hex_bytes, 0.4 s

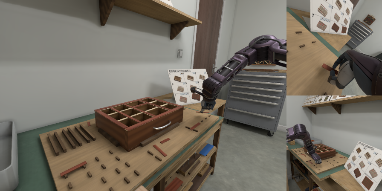R 332 272 686, -14 98 10, 57 0 82, 3, tips 15 26 91, 15 46 93, 6 37 55, -8 33 50, -18 34 44. Base. Camera 322, 0 25 97, 100 0 0

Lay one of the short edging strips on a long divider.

82680178C80A7FE7E5FFF80080080080080080080180D7ED80180D7EC7FE80A7EB800800800
